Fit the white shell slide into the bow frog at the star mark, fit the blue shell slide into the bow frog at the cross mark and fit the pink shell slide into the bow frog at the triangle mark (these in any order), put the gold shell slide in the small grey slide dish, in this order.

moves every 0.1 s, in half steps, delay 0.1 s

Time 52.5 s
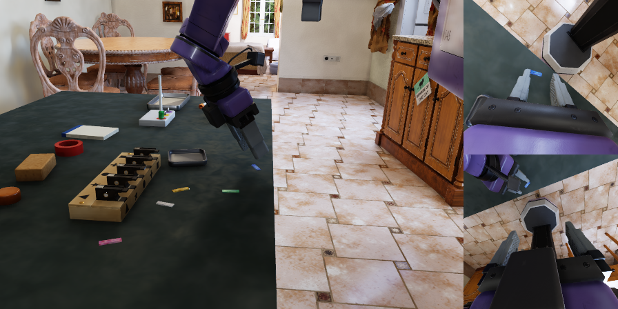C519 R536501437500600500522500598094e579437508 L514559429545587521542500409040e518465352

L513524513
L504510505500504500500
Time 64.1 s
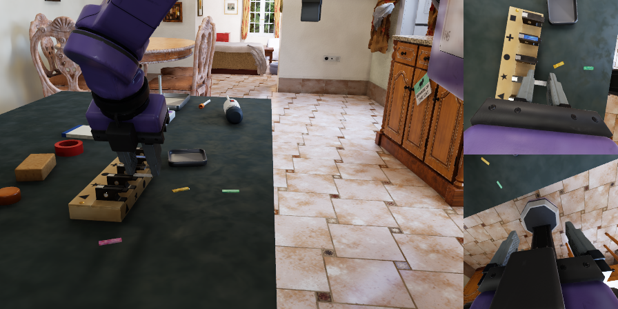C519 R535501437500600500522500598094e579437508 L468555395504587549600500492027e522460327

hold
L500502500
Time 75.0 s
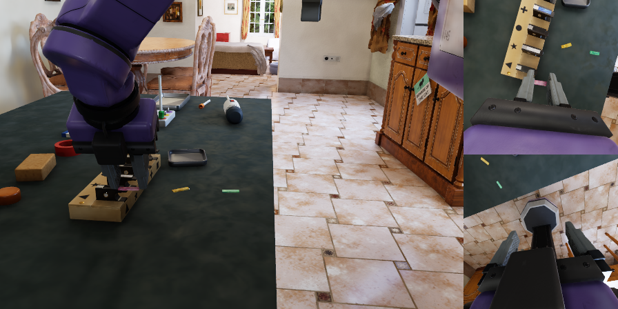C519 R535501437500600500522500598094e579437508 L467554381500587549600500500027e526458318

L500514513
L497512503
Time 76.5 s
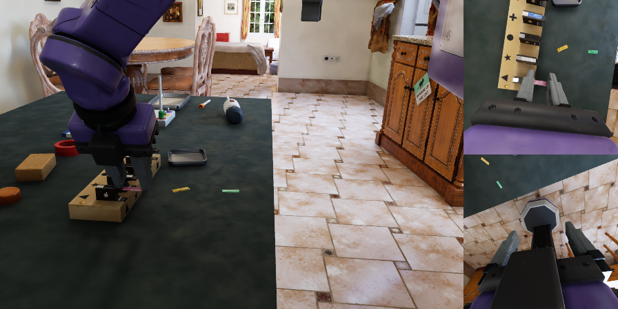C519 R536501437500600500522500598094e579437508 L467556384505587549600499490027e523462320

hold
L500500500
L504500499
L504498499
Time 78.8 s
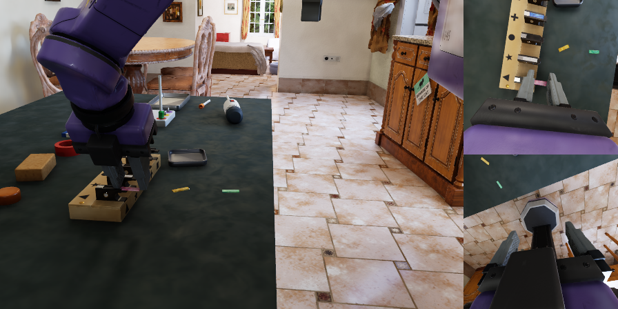C519 R535501437500600500522500598094e579437508 L466556384505587549600500491027e523462321

L485500501500500500505
hold
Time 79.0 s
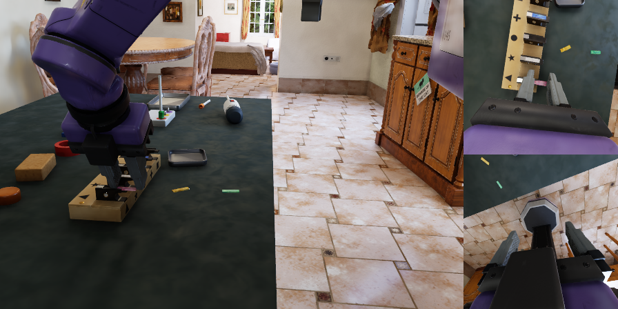C519 R535501437500600500522500598094e579437508 L465556384505587549600500491027e522463321

L494500500501500502500
L498500501501500508500
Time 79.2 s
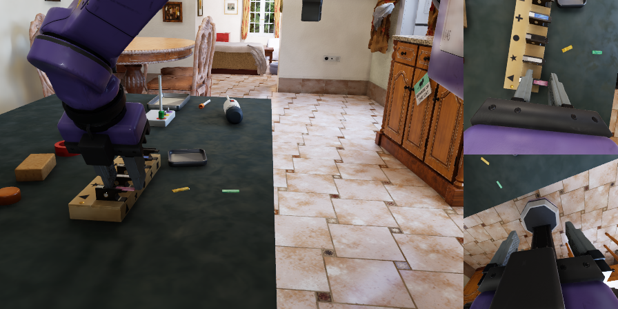C519 R536501437500600500522500598094e579437508 L464556384505587549600499491032e522463322

L498498501503500514500
L496498501501500515500
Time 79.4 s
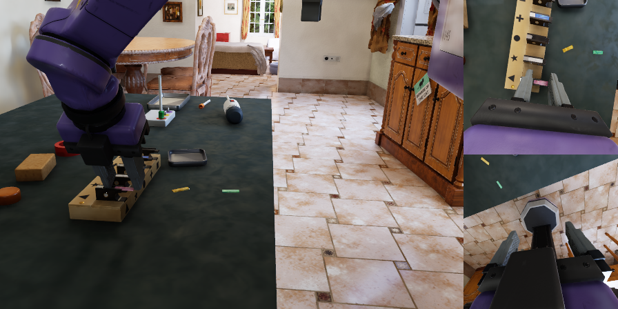C519 R535501437500600500522500598094e579437508 L463556384504587549600501491032e522463322

L494498502501500510500
L492498501500500506500
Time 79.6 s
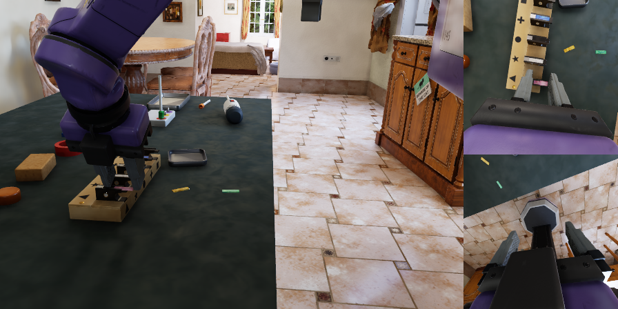C519 R535501437500600500522500598094e579437508 L463556384499587550599506491032e523462320

L490498501
L489498499
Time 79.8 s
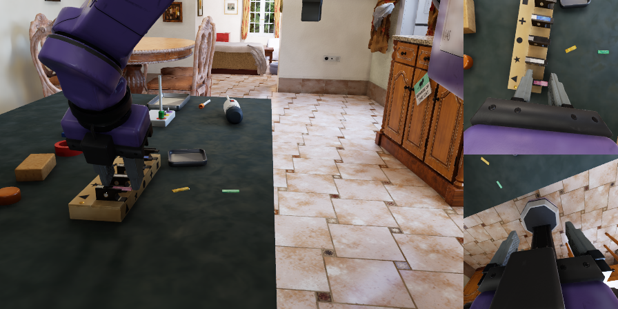C519 R535501437500600500522500598094e579437508 L463556385498587550599508491032e523462320

L490498501
L490500501
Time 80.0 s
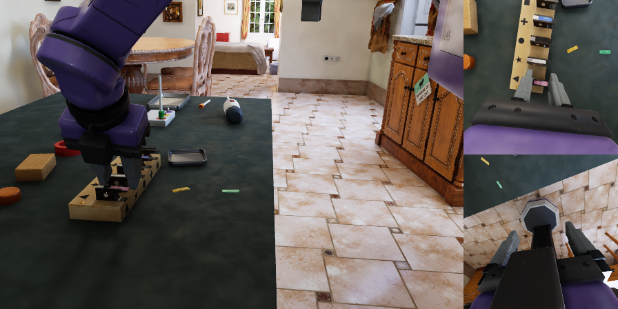C519 R535501437500600500522500598094e579437508 L462556385497587550599509491033e523462321

L488500502
L487502500
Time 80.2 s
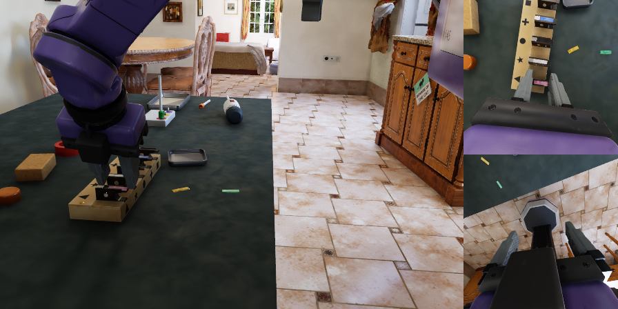C519 R536501437500600500522500598094e579437508 L461556385497587549599508491033e523462321

L489500499
L492500501
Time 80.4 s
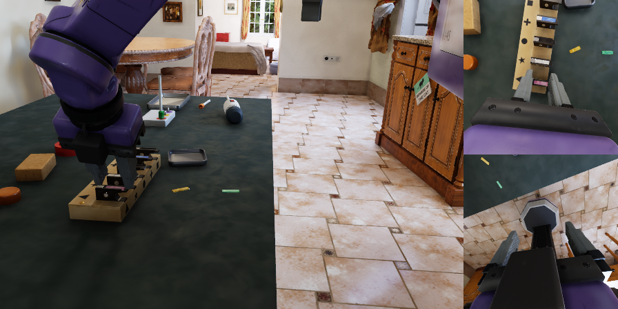C519 R535501437500600500522500598094e579437508 L460556385497587550599508491033e522463322

hold
hold
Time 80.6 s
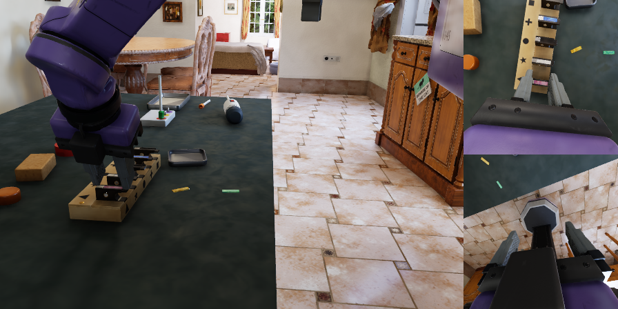C519 R535501437500600500522500598094e579437508 L459556385497587550599508491033e522463322

hold
hold
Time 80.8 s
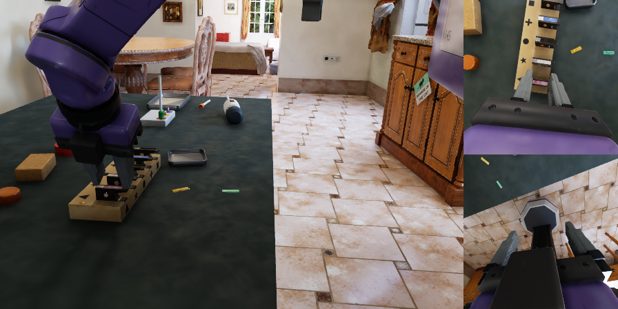C519 R536501437500600500522500598094e579437508 L459556385497587550599508491033e522463322

L502494499
L507484502500498500507
L517472513500490500500
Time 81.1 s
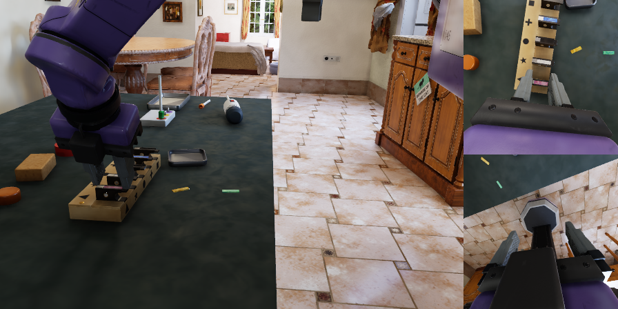C519 R536501437500600500522500598094e579437508 L459555385497587550599508491033e522463322

L529464528501480497500
L544472550501462496500
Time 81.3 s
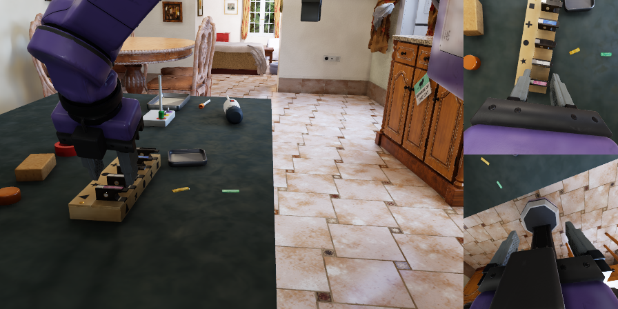C519 R535501437500600500522500598094e579437508 L460553385497587550599508493040e523461321

L558488567502448493500
L568510576501440491500
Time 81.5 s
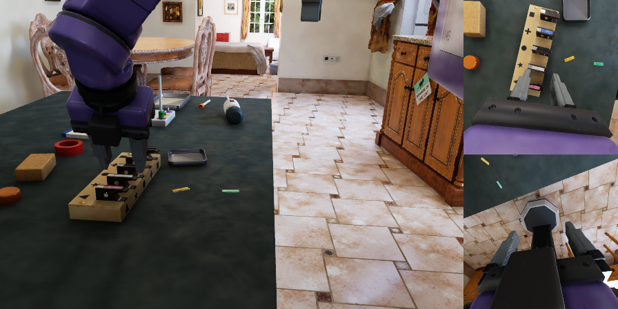C519 R535501437500600500522500598094e579437508 L464550389493587549600507502040e525455323

L567526574503440491500
L559542562504448492500
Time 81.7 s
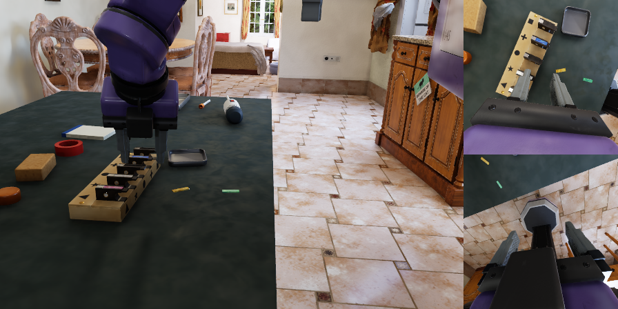C519 R535501437500600500522500598094e579437508 L470550396486587548598504521040e527448329

L545552546503460495500
L529552528501474497500
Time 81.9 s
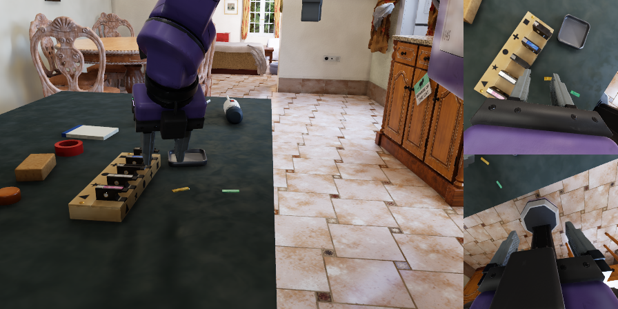C519 R536501437500600500522500598094e579437508 L476554402480587546593501538040e527445337

L514546516
L506530506502494499500
